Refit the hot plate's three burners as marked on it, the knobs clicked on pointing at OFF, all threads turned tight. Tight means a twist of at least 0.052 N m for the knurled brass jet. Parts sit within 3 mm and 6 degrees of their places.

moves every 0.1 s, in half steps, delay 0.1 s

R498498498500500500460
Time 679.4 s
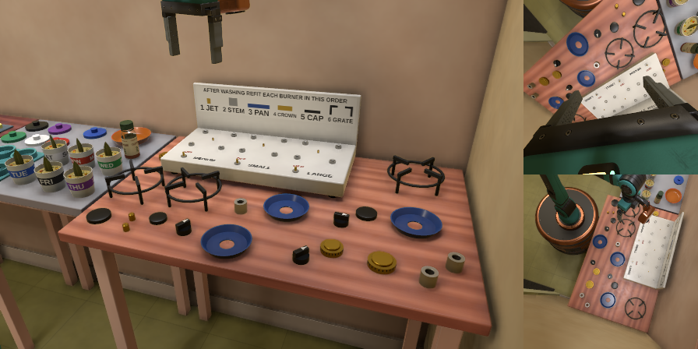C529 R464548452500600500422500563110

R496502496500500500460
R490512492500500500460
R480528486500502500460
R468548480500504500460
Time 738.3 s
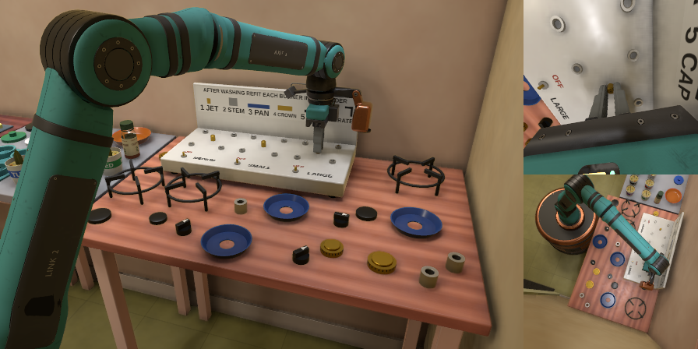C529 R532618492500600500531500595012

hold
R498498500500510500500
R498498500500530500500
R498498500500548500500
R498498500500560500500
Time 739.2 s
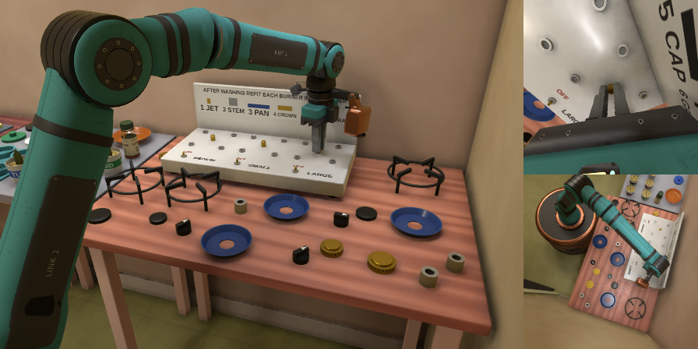C529 R532618492500600500559501581012

R498498500500504498500
hold
hold
hold
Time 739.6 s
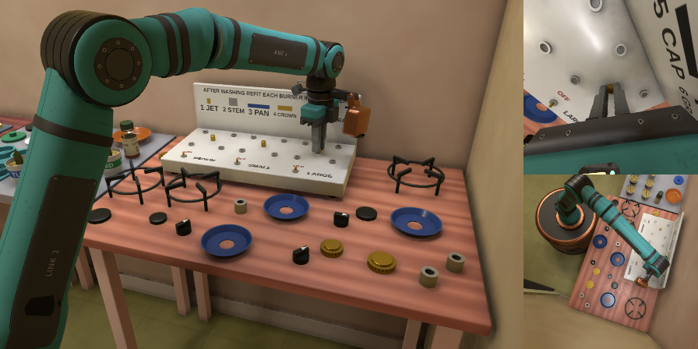C529 R532618492500600500561500579012

R498498498500502500530
hold
hold
hold
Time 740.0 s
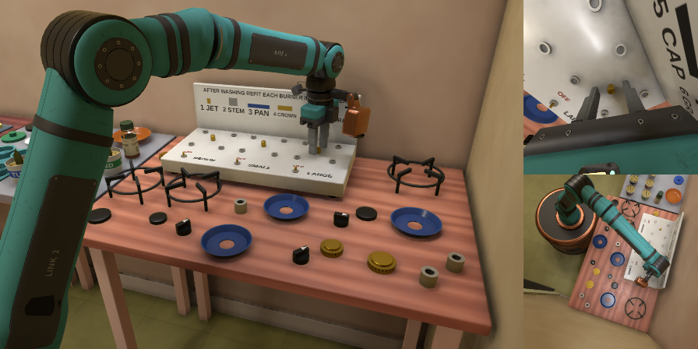C529 R531618492500600499561501579042

R500494500
R500486498
R502476494
R506468474502494500500
R514466450502486500500
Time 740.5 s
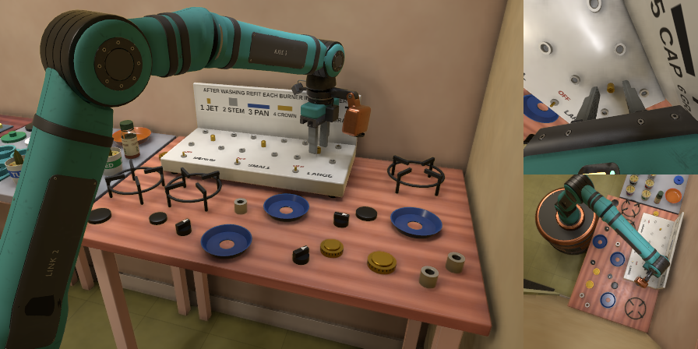C529 R532617492500600499562501579042

R522472426500474500500
R527480412500464500500
R531488406500456500500
R533492404500452500500
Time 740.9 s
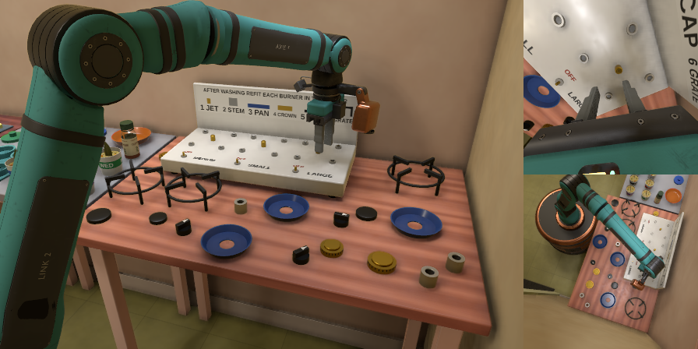C529 R535613483500600500553500585042

R531496400500452500500
R531500400500452498500
R531500400500452498500
R531500400500452498500
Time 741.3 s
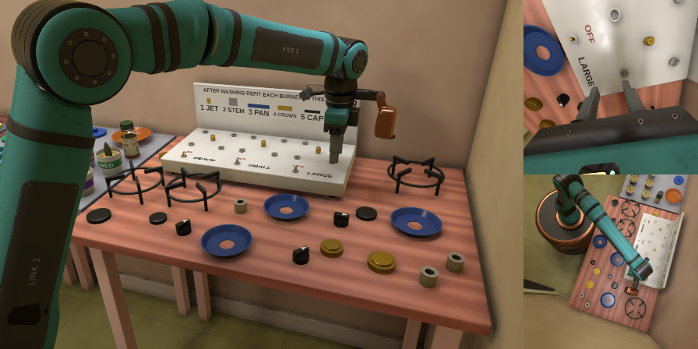C529 R540613468499600500529500596042

R531502400500452500500
R531502400500452500500
R531500400498452500500
R531500402498452498500
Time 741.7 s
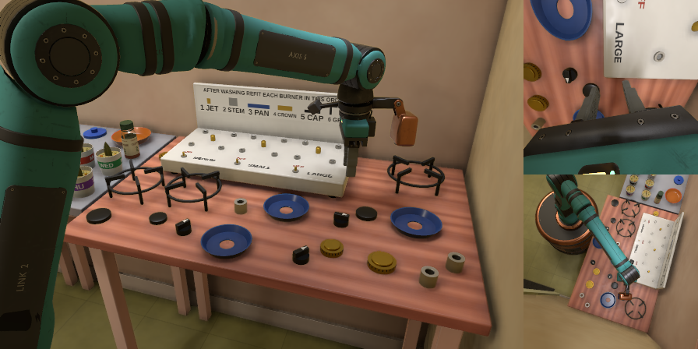C529 R545613452500600501503499600042

R531500402498452498500
R531502402500452500500
R531500402500452500500
R531502402500452500500
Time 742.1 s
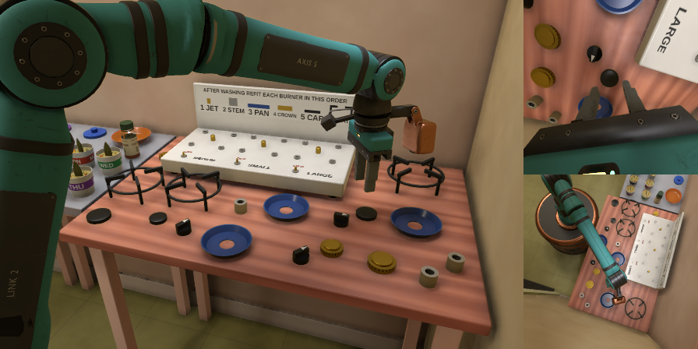C529 R551614436500600500477500597042

R531502400500452500500
R529502400500452500500
R529500400500452500500
R529500400500452498500
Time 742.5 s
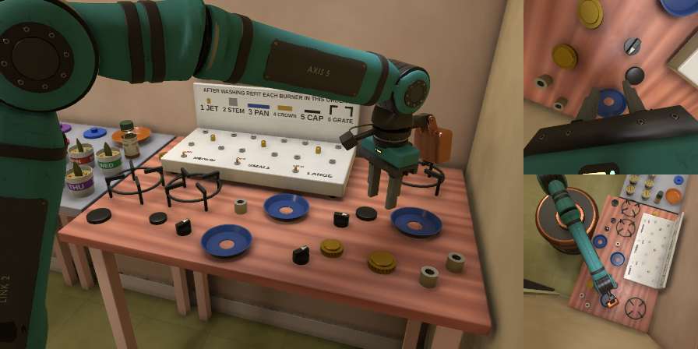C529 R556615421500600500452499588042

R531502402500452498500
R531504402498452498500
R531506402498452500500
R529508402498454500500
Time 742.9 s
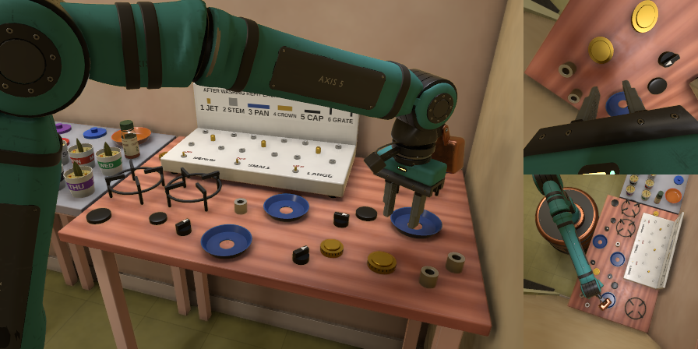C529 R561615405500600501431500572042

R529512406500458500500
R525518414500464500500
R522526432500476500500
R514530454
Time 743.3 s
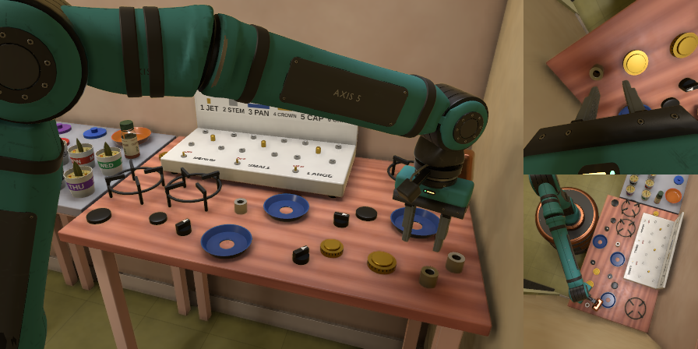C529 R566617390500600500416500554042

R506528474500494498500
R500520488
R498512496
hold
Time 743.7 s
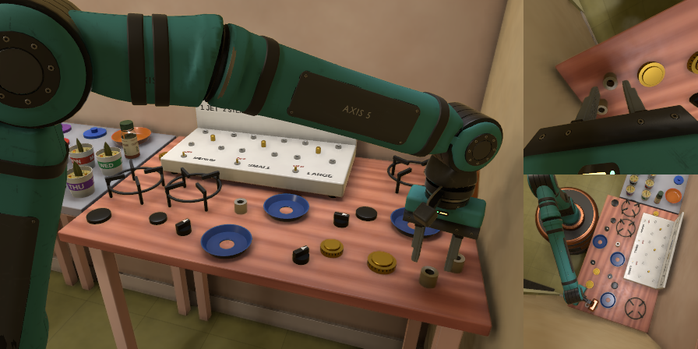C529 R568622385500600500412500548042

hold
hold
hold
R498504500
R498512500
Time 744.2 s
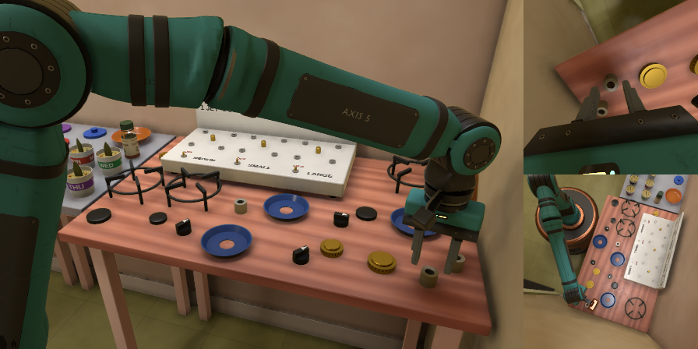C529 R568623385500600500412500548042

R498526500
R498534500
R498534500
R498526500
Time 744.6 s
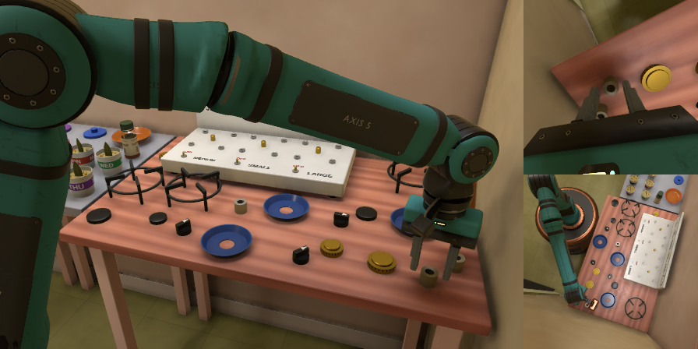C529 R568627385500600500412500548042

R498514500
hold
hold
hold
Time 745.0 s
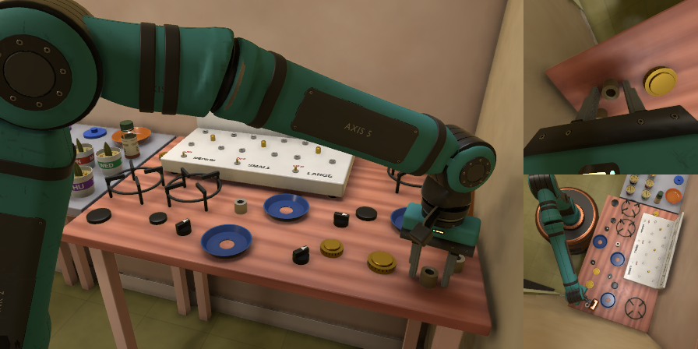C529 R568630385500600500412500548042

R498498498500500500460
R498498498500500500460
R498498500500500500460
R498496500500500500490
R498494500500500500490
R498486500500500500490
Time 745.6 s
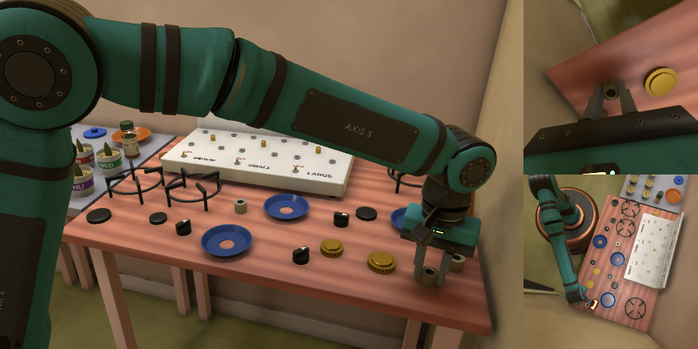C529 R568630385500600500412500548027

R496474504
R490462520500494500500
R482454540500488500500
R474454564500476500500
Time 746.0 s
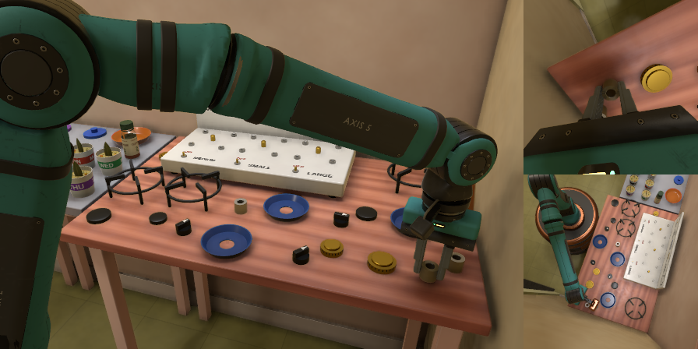C529 R568627386500600500412500547027

R470458582500466500500
R467466592500458500500
R465470596500454500500
R465474598500454500500
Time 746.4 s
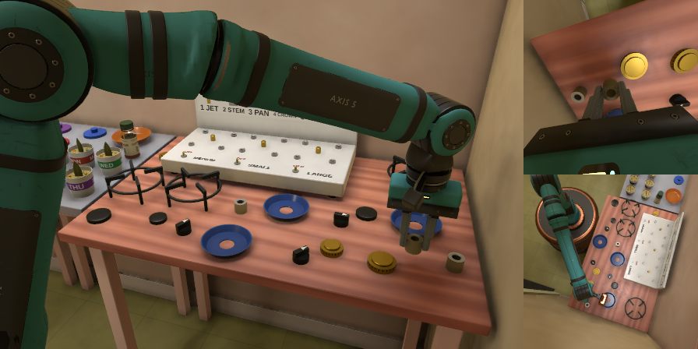C529 R564621398500600500405500531027

R465476598500454500500
R465478600500454500500
R465478598502454500500
R465478600502454500500
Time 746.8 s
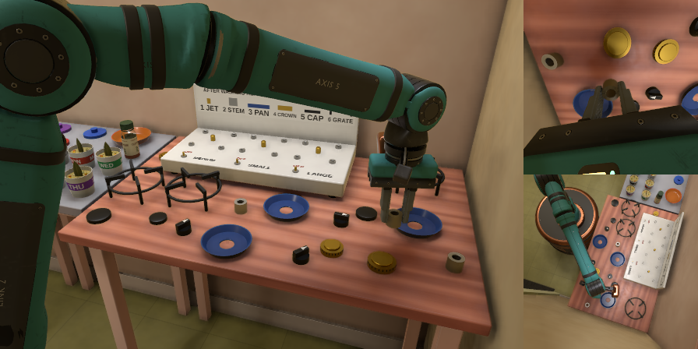C529 R558618414500600499400500506027

R463478598502452500500
R463480600500452500500
R463480598500452500500
R465480600500454500500
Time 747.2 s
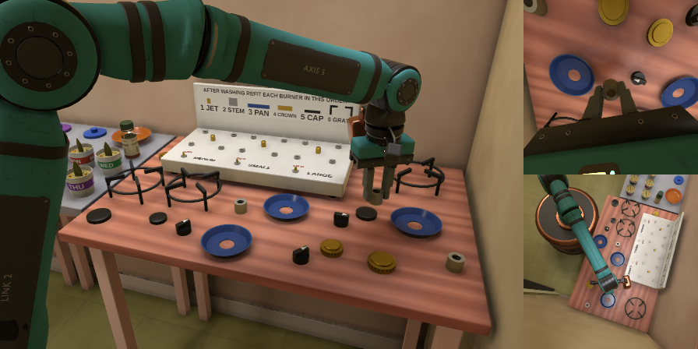C529 R553615429500600500402500480027

R465480598500454502500
R465480598500454502500
R465478598502454500500
R463478600502452500500
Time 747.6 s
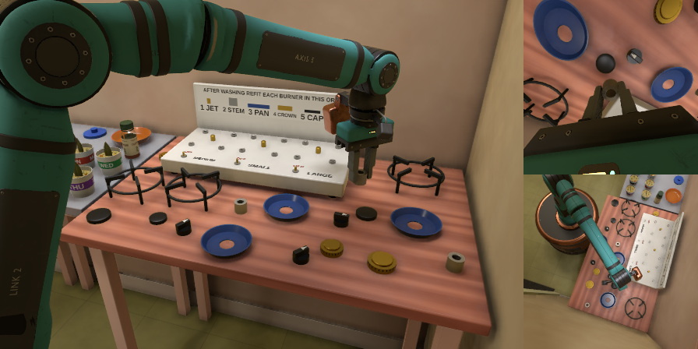C529 R548612445500600499410500456027

R463478600502454500500
R463480600500452500500
R465480600500454500500
R465480598500454500500
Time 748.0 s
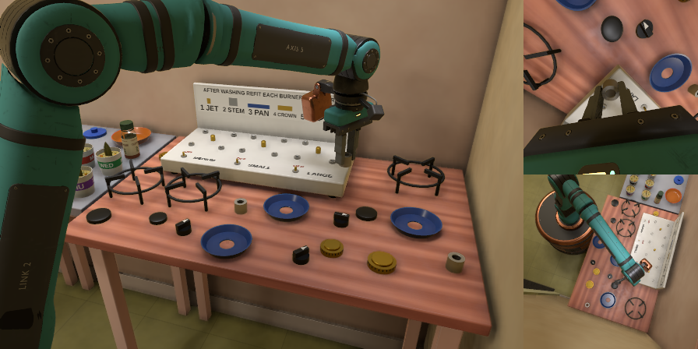C529 R542609461500600500425500434027

R465480598500454500500
R463484598500454500500
R465488598502454500500
R465492594502458500500
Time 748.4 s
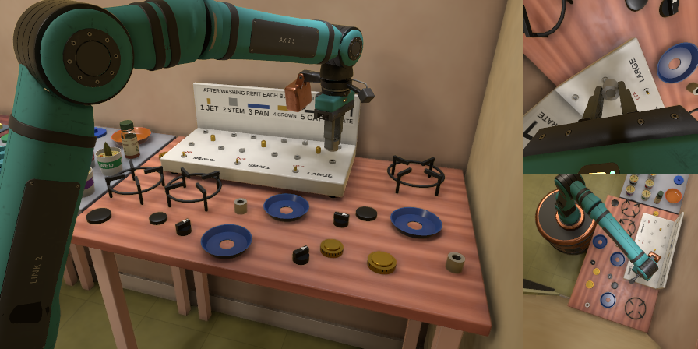C529 R537607476500600499444500417027

R469500588502466500500
R474510570500478500500
R480520548500488500500
R488522526
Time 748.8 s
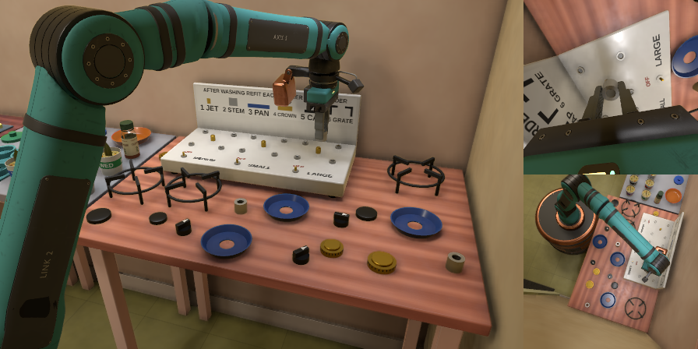C529 R532607490500600500459500409027

R494518510
R498510502
hold
hold
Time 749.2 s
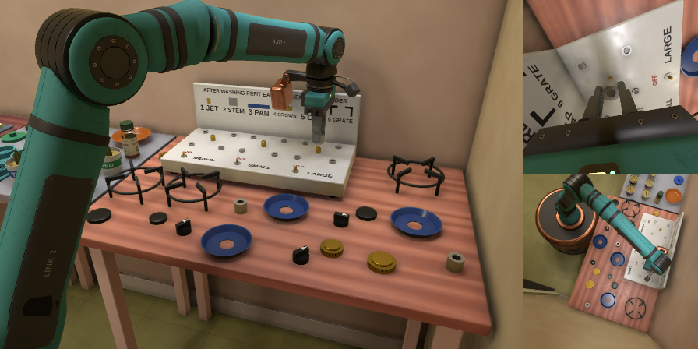C529 R531611492500600500460500408027

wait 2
R498502500
R500506500
R500510500
R500510498
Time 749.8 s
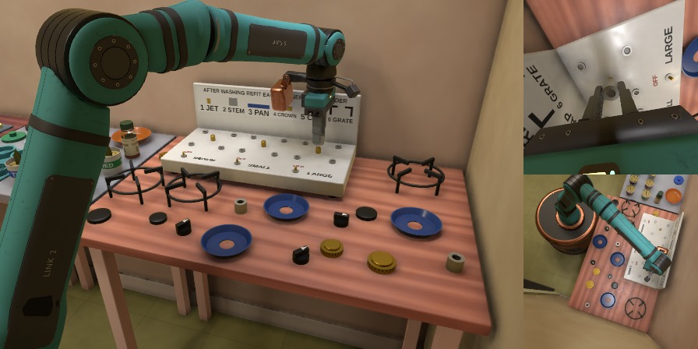C529 R532611492500600500460500408027

R498510498
R498508498
R498508498
R498506500
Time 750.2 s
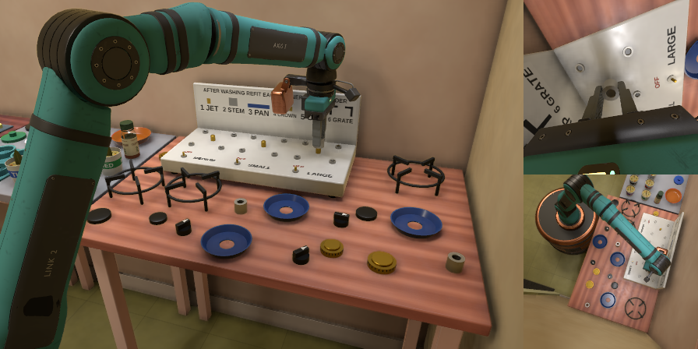C529 R532613492500600500460500408027

R500510500
R500512500
R500514498
R498514498
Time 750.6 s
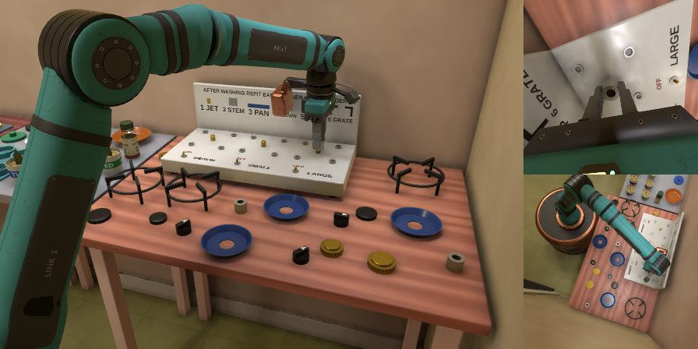C529 R532615492500600500460500408027

R498512498
R498510500
hold
hold
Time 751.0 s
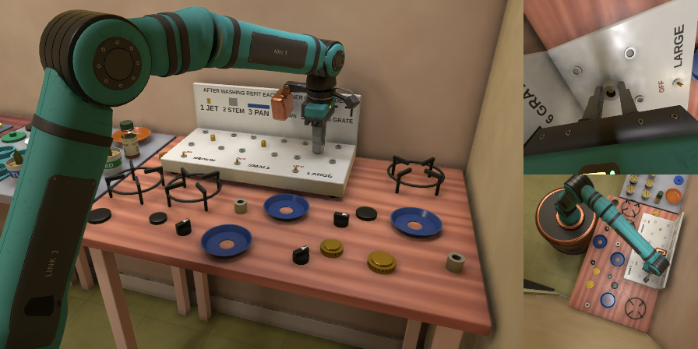C529 R532618492500600500460500408027

R498500498
hold
hold
R498500498500500500515
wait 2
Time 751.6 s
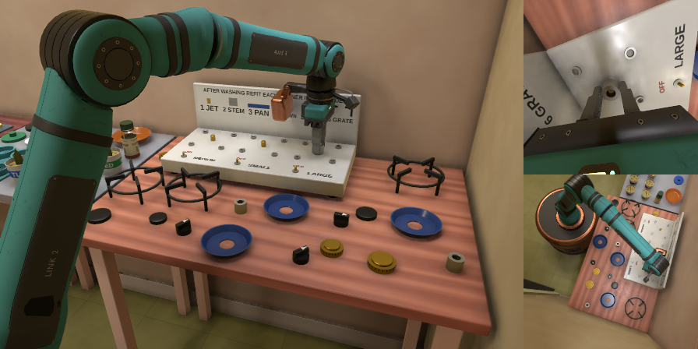C529 R532618492500600500460500408041

hold
R500494500
R500484500
R500470498
R506448486500502500500
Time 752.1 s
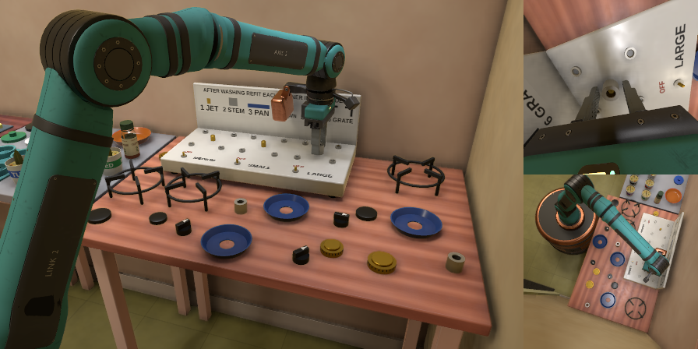C529 R532618492500600500460500408042

R514434468500504498500
R532436436498512496500
R547448406498518494500
R561470380496522492500
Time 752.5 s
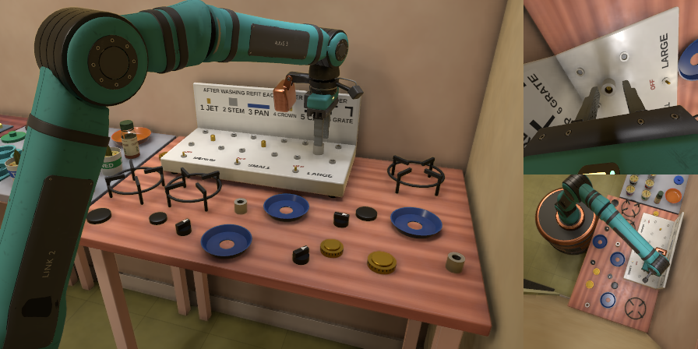C529 R534610488501600500459500409042

R567488370496524492500
R569500364494526492500
R569508364494526492500
R569512364494526492500
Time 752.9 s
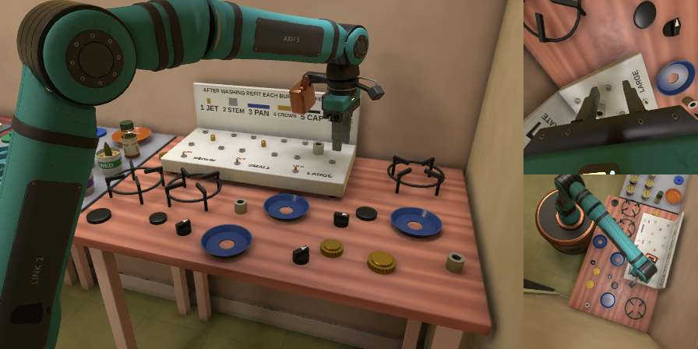C529 R544606469504600498448500415042

R569514366494526492500
R569514366494526492500
R569514366492526492500
R569514364492526492500
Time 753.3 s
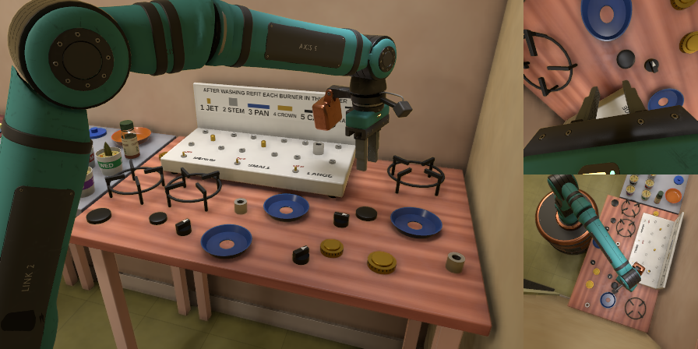C529 R555609448507600494436500423042

R567512364492526492500
R567514364492526492500
R567514366492524492500
R567516366492524492500
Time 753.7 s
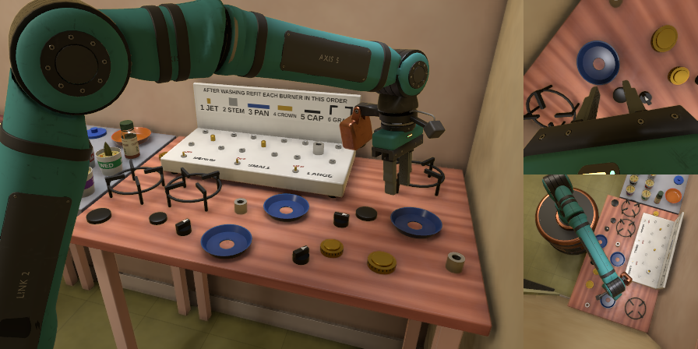C529 R566612427510599489426500433042

R565520368492524494500
R559524376492522494500
R553530392494520496500
R540534420
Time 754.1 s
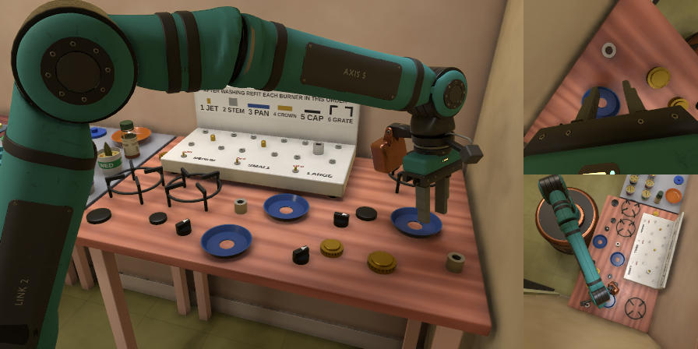C529 R577615406511598484418500443042

R526534448496508498500
R512528472
R502520488
R500512496
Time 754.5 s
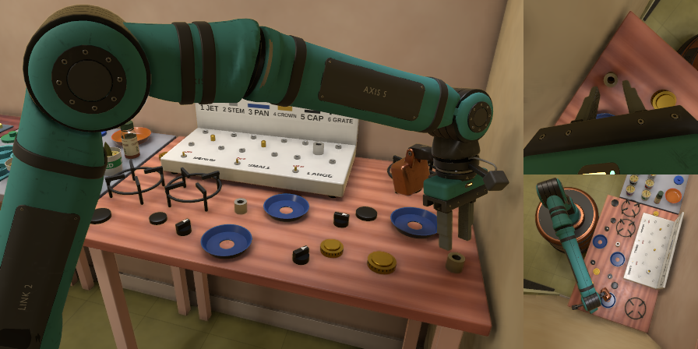C529 R582621395511598481414500448042

R498506498
R498502500
hold
hold
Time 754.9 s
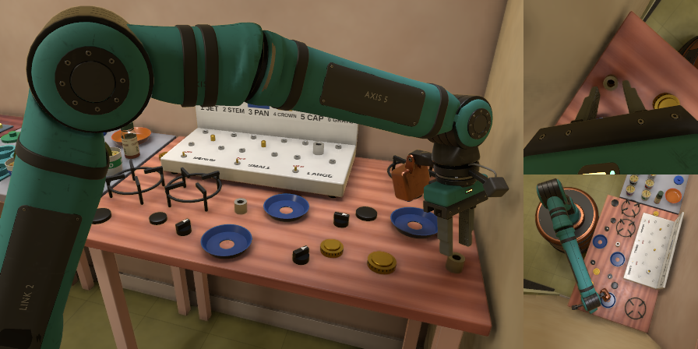C529 R583623395511597481414500448042

R498498500
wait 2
R498504498
R498512496
R500526494
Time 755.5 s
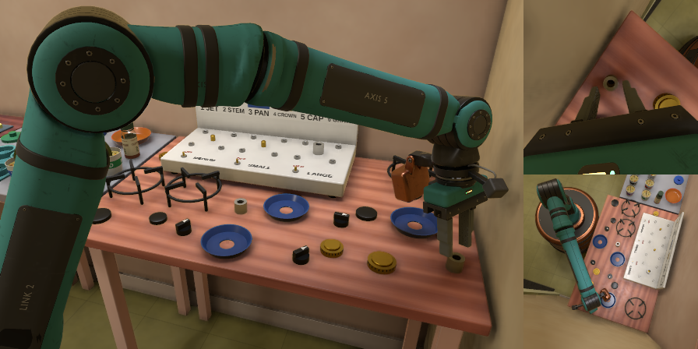C529 R583623395511597481414500448042

R502534492
R502534492
R502526494
R500514496
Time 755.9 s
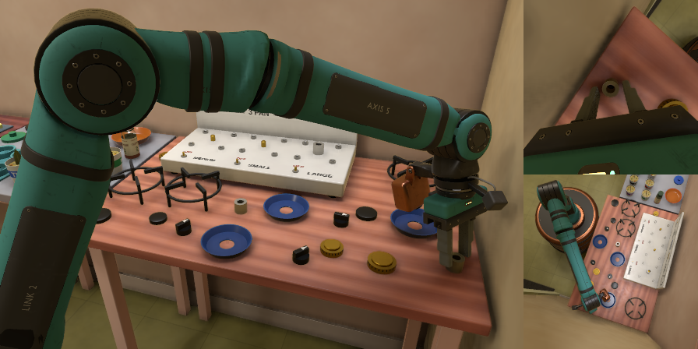C529 R583629394511597481414500448042

hold
R498500500
hold
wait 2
R498496500500500500460
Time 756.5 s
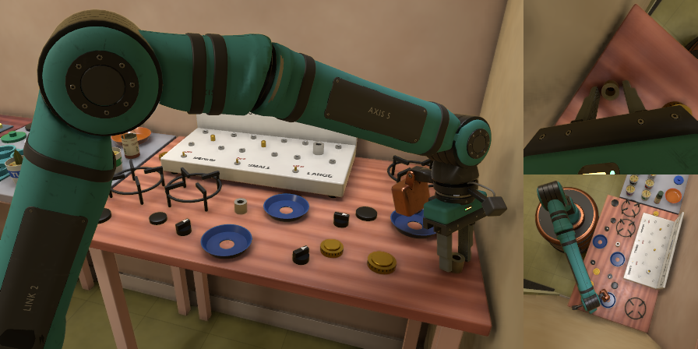C529 R583630394511597481414500448042

R498496500500500500460
R498496500500500500469
hold
R498494500
R498486498
R494474502
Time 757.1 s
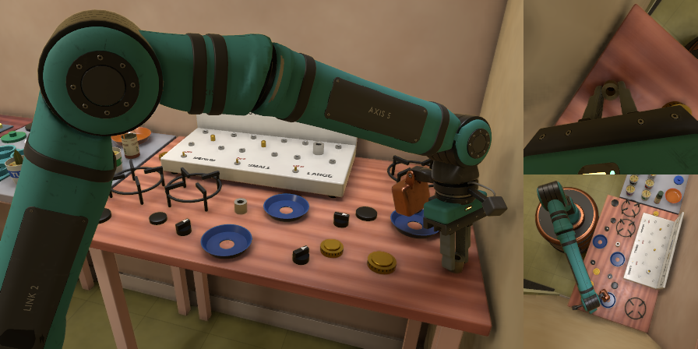C529 R583630394511597481414500448027

R482462516500498500500
R466454538500496500500
R446452564500490500500
R431456586500486500500
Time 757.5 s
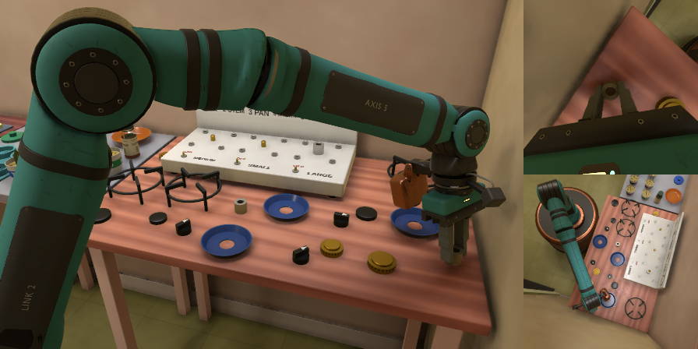C529 R582626395511597481415500448027

R417462603500480500500
R411468609502478500500
R409474611502478500500
R409476611502478500500
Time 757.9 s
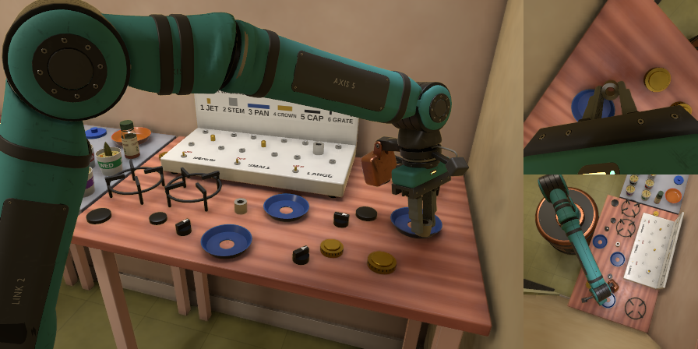C529 R570620410513597481420500440027

R409478613500478500500
R409476615500478500500
R407478615500478500500
R407478613502478500500
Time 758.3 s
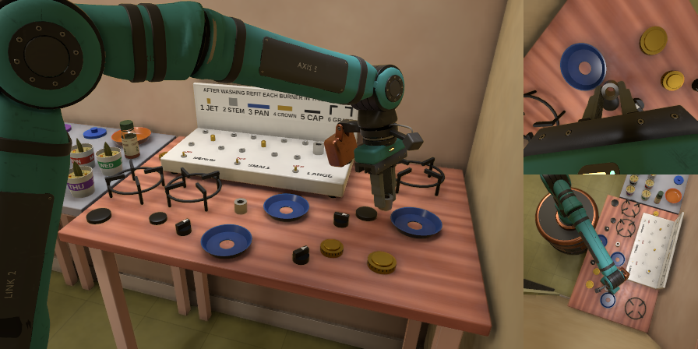C529 R557617428516597483428500431027

R407478613502478500500
R409476613502478500500
R409476613500478502500
R409478613500478502500
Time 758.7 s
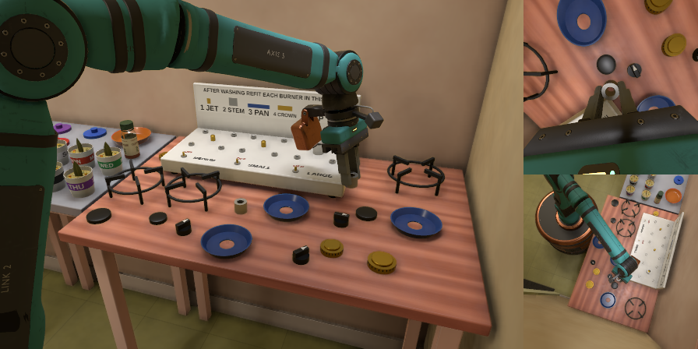C529 R542614445518597486436500423027

R409478613500476502500
R407478613502476500500
R407478613502476500500
R409478613502478500500
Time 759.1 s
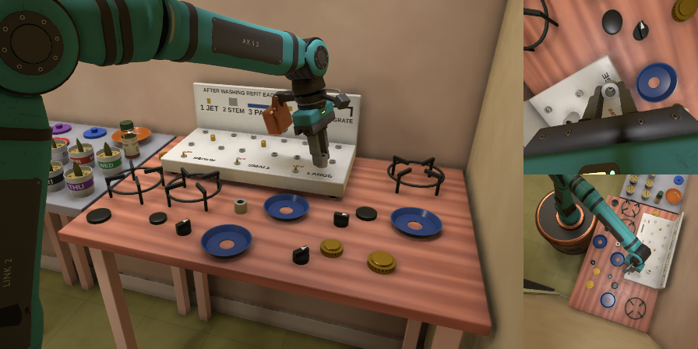C529 R528611463519597488446500416027

R409478613500478500500
R409480615500478500500
R409482613500478500500
R411484611502478500500
